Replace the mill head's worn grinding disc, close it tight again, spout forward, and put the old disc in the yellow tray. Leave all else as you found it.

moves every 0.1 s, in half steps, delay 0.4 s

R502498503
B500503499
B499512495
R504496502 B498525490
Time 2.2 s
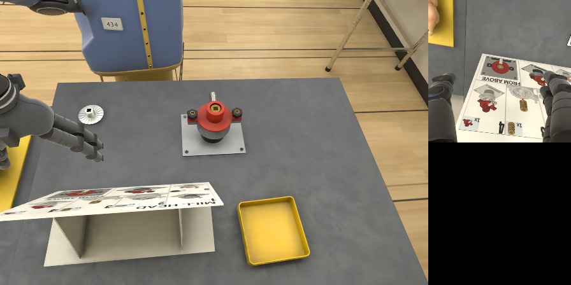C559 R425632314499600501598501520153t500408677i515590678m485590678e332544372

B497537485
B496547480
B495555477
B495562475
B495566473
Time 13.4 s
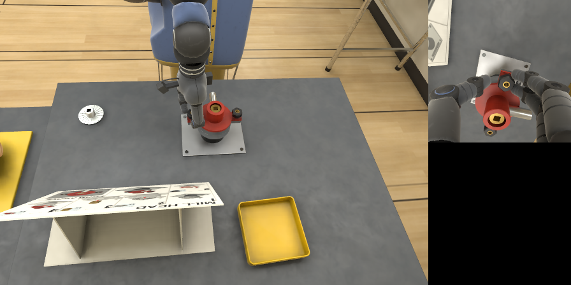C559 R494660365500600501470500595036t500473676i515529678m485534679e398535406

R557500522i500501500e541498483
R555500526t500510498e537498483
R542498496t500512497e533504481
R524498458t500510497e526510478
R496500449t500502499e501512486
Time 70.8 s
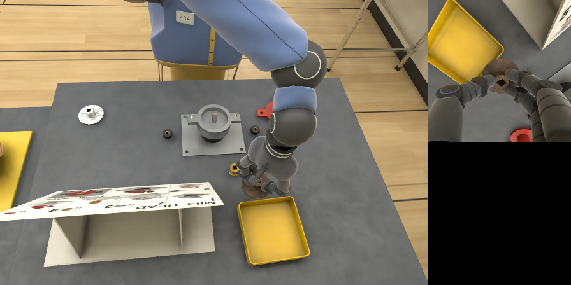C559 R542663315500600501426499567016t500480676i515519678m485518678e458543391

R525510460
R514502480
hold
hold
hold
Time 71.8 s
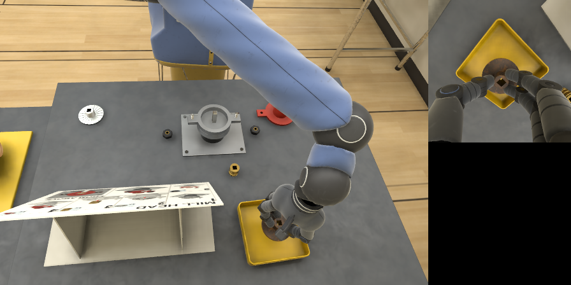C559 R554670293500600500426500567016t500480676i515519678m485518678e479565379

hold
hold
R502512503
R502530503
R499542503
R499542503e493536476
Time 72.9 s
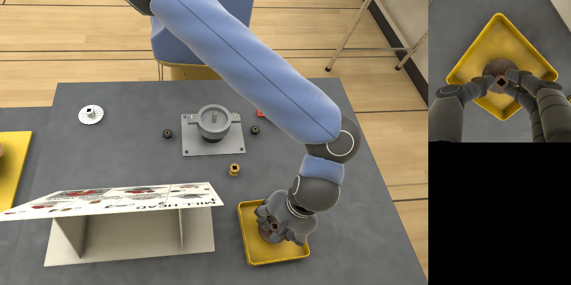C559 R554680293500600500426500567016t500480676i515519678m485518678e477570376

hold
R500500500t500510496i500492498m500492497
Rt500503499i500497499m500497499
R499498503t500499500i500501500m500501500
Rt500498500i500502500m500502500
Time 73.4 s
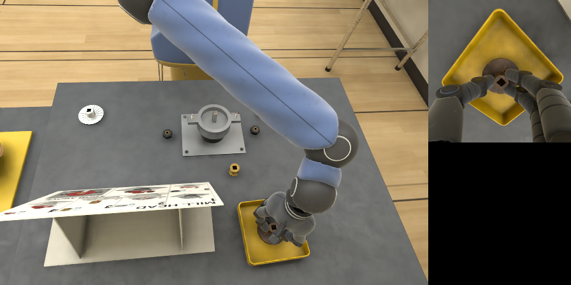C559 R554682293500600500426500567016t500480676i515519678m485518678e476573374

Rt500497500i500504500m500504500
Rt500496500i500504500m500504500
Rt500493500i500507500m500508500
Rt500495500m500506500
hold
hold
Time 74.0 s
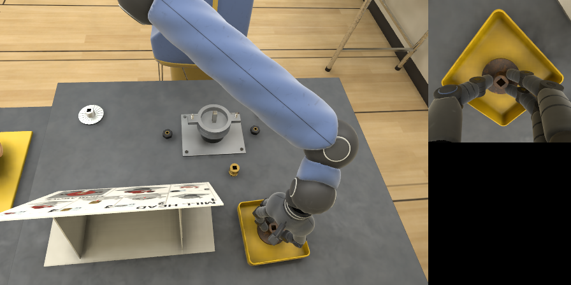C559 R554682293500600500426500567023t500476677i515522678m485521678e476573374

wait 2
R501474502
R501450502
R502422503
R500406504
R494396510
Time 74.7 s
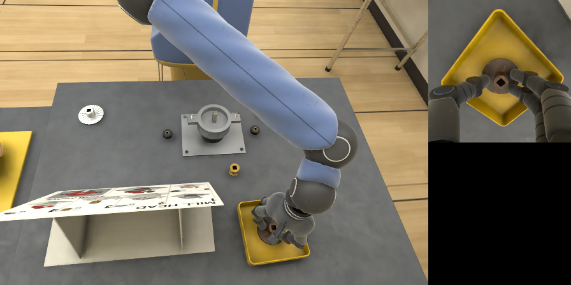C559 R554682293500600500426500567035t500471677i515528678m485528678e476573374

R484400521
R461428544
R436460565
R422482576502498499500
R419492580
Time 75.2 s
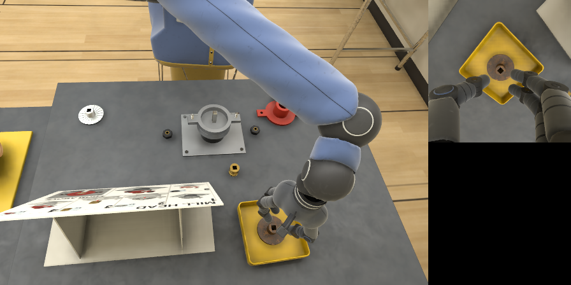C559 R553662293500600500426500567035t500471677i515528678m485528678e478564380

R422498581
R424500580
R425500581
R425500581e404482522
R424498580
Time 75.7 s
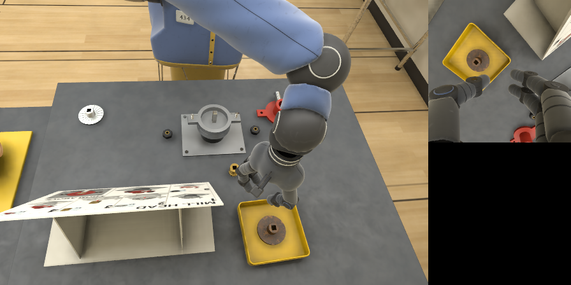C559 R538652309501600499426501567035t500471677i515528678m485528678e453550384

R424498580
R424498580
R424500580
R425500581501498502500
R424500580e413494537
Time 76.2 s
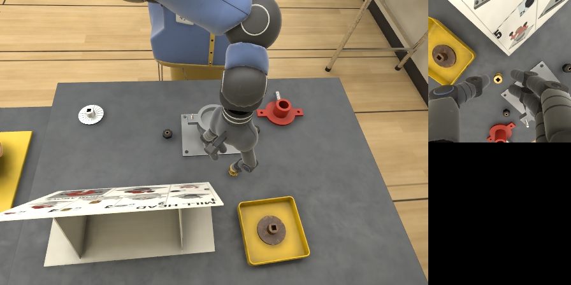C559 R517652330501600499426501567035t500471677i515528678m485528678e424543390

R422500581e415496541
R421500579e412502540
R416500570e411506543
R411500562e409510546
R405498551e407516550
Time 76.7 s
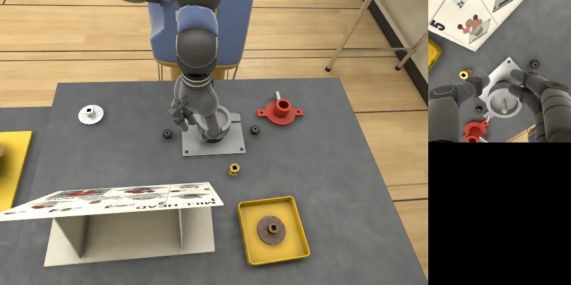C559 R497652350501600498425502566035t500471677i515528678m485528678e398541399

R400498543e408520552
R396498533e410522555
R395500527e413526558
R393498523e414530560
R393498523502498503500e417534560
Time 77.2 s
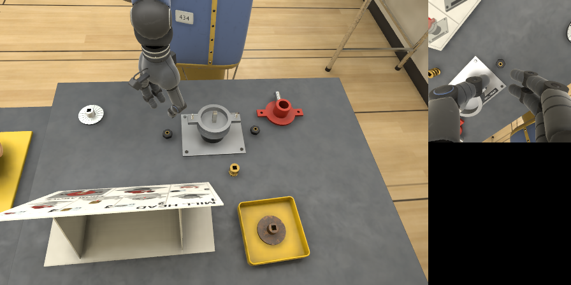C559 R471652368501600499425502566035t500471677i515528678m485528678e369543415

R393498523e419536564
R396500524e422540564
R394500525501500502500e423544566
R396506524e427550561
R408528521e433556548
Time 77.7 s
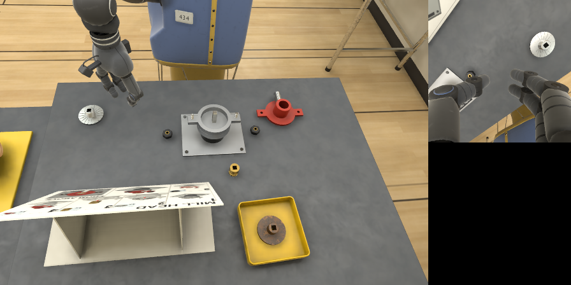C559 R443652375501600500424501565035t500471677i515528678m485528678e346552432

R426552516e446560530
R457570509e464554505
R486576504e480542486
R501568502e491532480
R503548501e492526486
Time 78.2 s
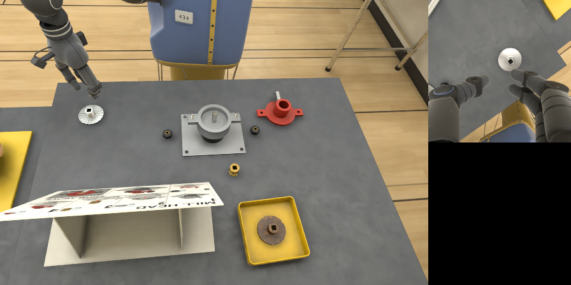C559 R419655381502600500424502565035t500471677i515528678m485528678e330562445

R502524503
hold
hold
hold
R501498502
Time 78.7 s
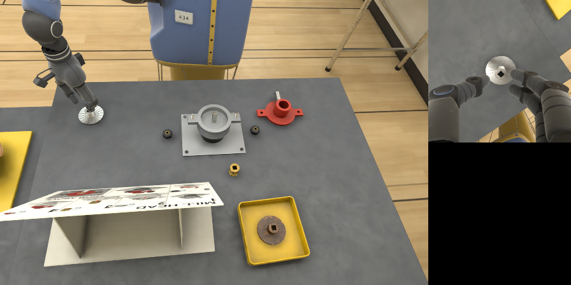C559 R413672381500600501424500565035t500471677i515528678m485528678e325571443

hold
R502504503
R502516503
R502528503
R502534503
R504532502
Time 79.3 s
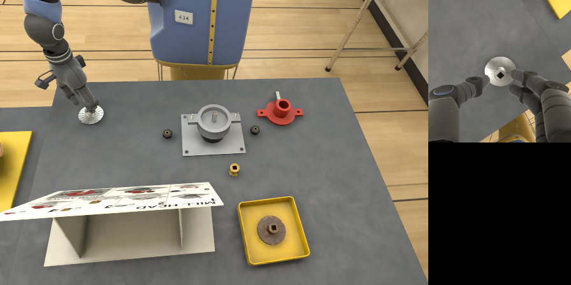C559 R413673382500600500424500565035t500471677i515528678m485528678e325572443

R504524502
R504514502
Re495504503
R501498502
R501496502
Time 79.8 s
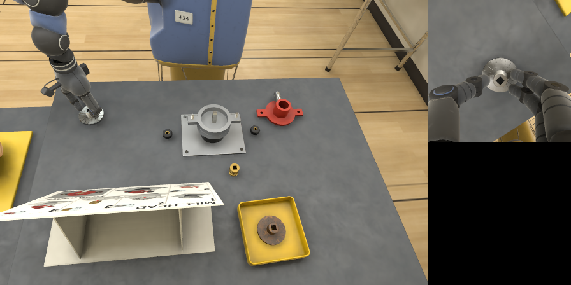C559 R413681382500600500424500565035t500471677i515528678m485528678e324576441

hold
Rt500505500i500496500m500496500
hold
Rt500505500i500496500m500496500
Rt500505500i500496500m500496500
Rt500505500i500496500m500496500
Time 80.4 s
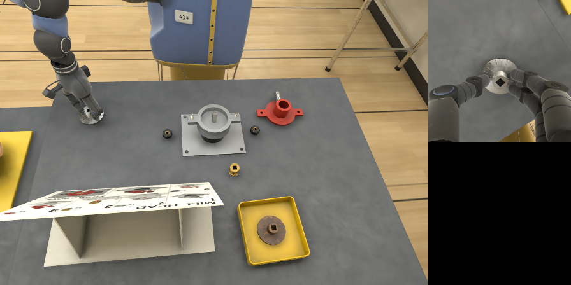C559 R413683382500600500424500565035t500471677i515528678m485528678e324576440

Rt500499500i500496500m500496500
Rt500499499i500496500m500496500
Ri500495500m500496500
Ri500501500m500496500
Rt500501500i500499500m500499500
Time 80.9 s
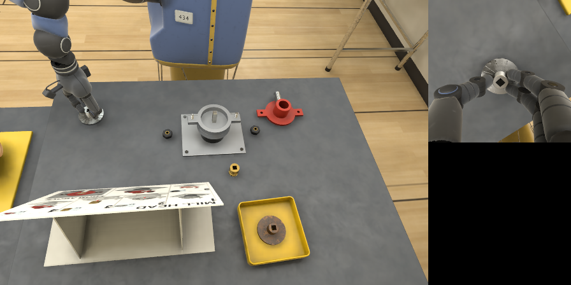C559 R413683382500600500424500565022t500478677i515522678m485521678e324576440

Rt500506498i500496498m500497498
Rt500508498i500493498m500495498
Rt500506498i500495498
Rt500507498i500494498m500495498
Rt500508497i500493498m500493498
R504496502
hold
Rt500508497
R503494501
hold
R503492501
R510476501
R523458500
R552448497
R579446493t500510497i500492497m500492497e553444464
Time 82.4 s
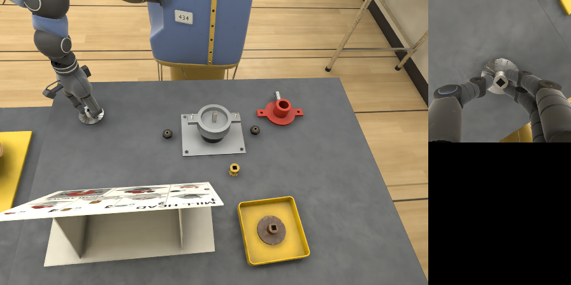C559 R413683382500600500424500565017t500478676i515518678m485518678e324576440

R596448490t500511496i500491497m500491497e569436455
R602452489t500513495i500490496m500490496e572440453
R602454489e572450453
R605454489e573454455
R605454489501502497500e574456456
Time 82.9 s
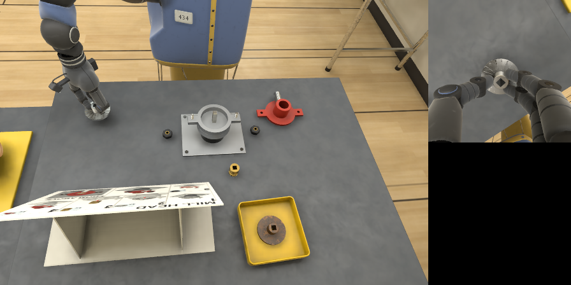C559 R425673381500600500424500565017t500479676i515518678m485518678e336563433

R605452489e574458461
R605452489e575462463
R605454489e576466464
R605456489e577468466
R605458489499502498500e580470467
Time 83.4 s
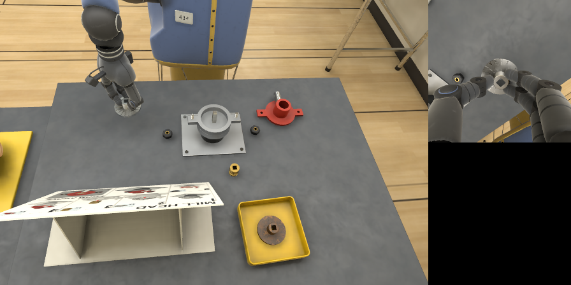C559 R449663378499600500425499566016t500479676i515518677m485517678e353551423

R605466489e584476465
R607476488e587482463
R610486489e588490460
R608490490e588494460
R594496491499502498500e577498466
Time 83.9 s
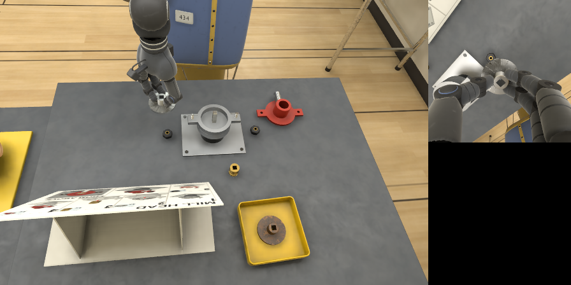C559 R479651374500600500425500567016t500479676i515518677m485517678e381539411

R579498493e565500473
R557500494e545504478
R537502497e528506484
R518502499e510506489
Re501504495
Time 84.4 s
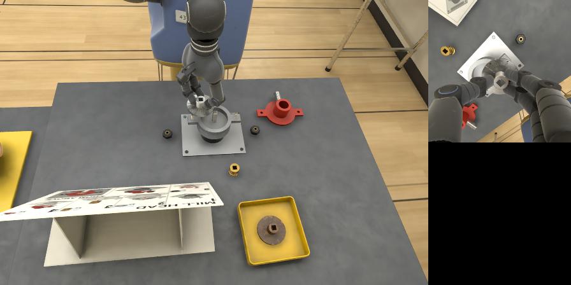C559 R504649371500600500426500567016t500479676i515518677m485517678e401536404

R502496503
hold
hold
hold
hold
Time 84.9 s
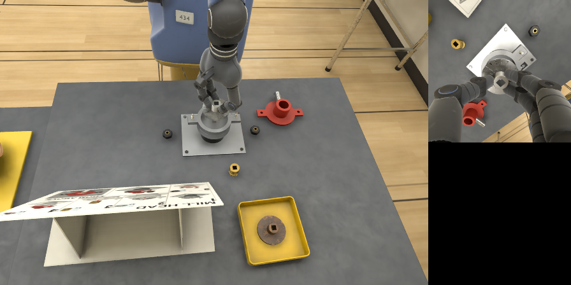C559 R513650369500600500426500567016t500479676i515518677m485517678e408536400

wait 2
R499504503
R499510503500502500500
R501510502
R503504501
R501504502
R501504502
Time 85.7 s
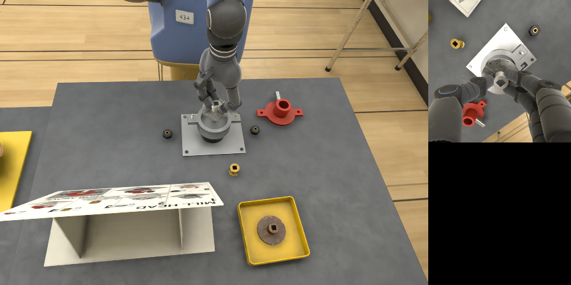C559 R512652370500600500426501567016t500479676i515518677m485517678e408537400

R501510502
R504518502
R504524502
R503526501
R501524502e505512488
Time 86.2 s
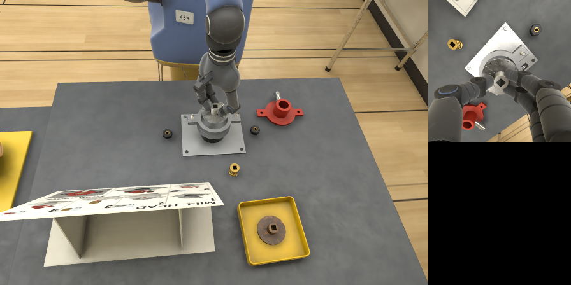C559 R512654369501600500427501568016t500479676i515518677m485517678e408538398

R502524503e505512488
R502522503e505514488
R501518502e502514487
R501508502e500508493
Re500504496
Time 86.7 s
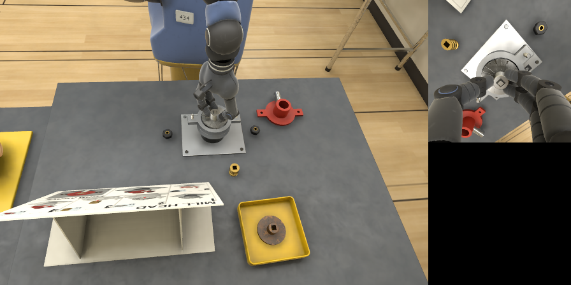C559 R512661369500600500427500568016t500479676i515518677m485517677e409541395

hold
hold
R502500503t500506498i500496499m500495499
Rt500499500i500499500m500499500
Rt500499500i500502500m500502500
Rt500498500i500503500m500503500
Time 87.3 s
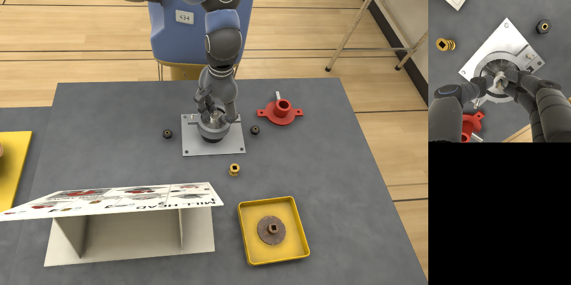C559 R512665369500600500427500568016t500479676i515517677m485517677e409543393

R503500501t500498500i500504500m500504500
Rt500498500
hold
Rt500501500
hold
hold
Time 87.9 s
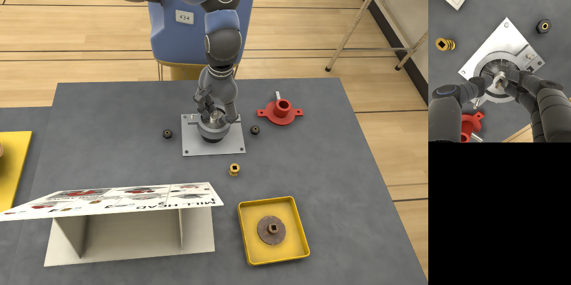C559 R512665370501600500427500568022t500476676i515521677m485520678e409543393

R502476503t500497500i500505500m500506500
R504452500t500495500
R513434479
R525438453i500503500e530478515
R540464426501500502500e554490496
R548498412t500499501i500501501e566510475
R545536411e565530460
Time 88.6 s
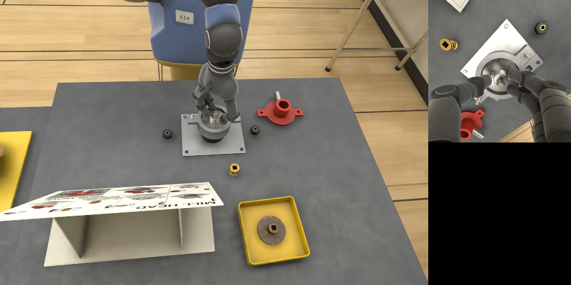C559 R513661369501600500427501568030t500473676i515525677m485525678e409541395

R540560421m500501500e556542453
R531570435e546546452
R527566447e539544456
R522554459
R518540471
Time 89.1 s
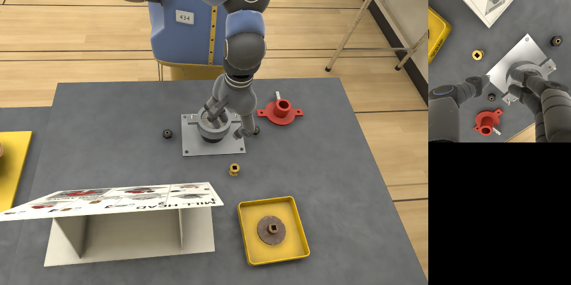C559 R522656350500600501427499568035t500470677i515528678m485527678e422541393

R510520485
R505506497
hold
hold
R504514502
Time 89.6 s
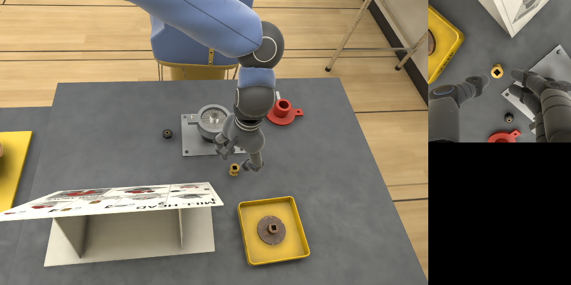C559 R528671337500600501427499568036t500470677i515528678m485528678e432550383

R504532502
R504544502
R503542501
R501536502
R501526502
